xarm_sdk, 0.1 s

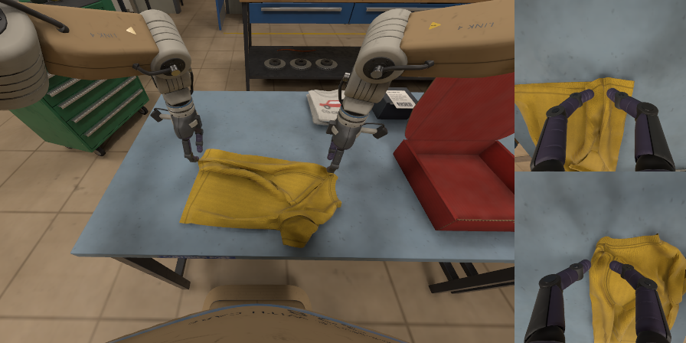R 467 -209 63, 2 0 -100, -97 25 -2, 28, tips 0 -22 146, 0 22 147. L 505 176 59, 1 0 -100, 99 -12 1, 19, tips 0 18 146, 0 -17 146. Base. Head 0 52. Camera 106 -1 484, 61 0 -79, 0 -100 0
right.set_servo_cartesian([466.9, -208.7, 62.6, -179.0, 0.1, -104.5])
right.set_gripper_position(186)
right.move_thumb(0.0, -22.3, 146.1)
right.move_index(0.0, 21.9, 146.7)
left.set_servo_cartesian([505.0, 176.4, 58.7, 179.6, -0.2, 82.9])
left.set_gripper_position(126)
left.move_thumb(0.0, 18.1, 146.1)
left.move_index(0.0, -17.2, 146.4)
base.move(0.0, 0.0, 0.0)
head.move(-0.1, 52.0)

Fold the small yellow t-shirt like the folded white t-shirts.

right.set_servo_cartesian([465.7, -209.0, 47.9, -180.1, -0.1, -107.4])
right.set_gripper_position(187)
right.move_thumb(0.0, -22.4, 146.1)
right.move_index(0.0, 21.3, 147.3)
left.set_servo_cartesian([506.4, 174.4, 45.2, 179.8, -0.1, 82.2])
left.set_gripper_position(131)
left.move_thumb(0.0, 18.2, 146.5)
left.move_index(0.0, -17.8, 146.6)
base.move(-0.2, 0.2, 0.0)
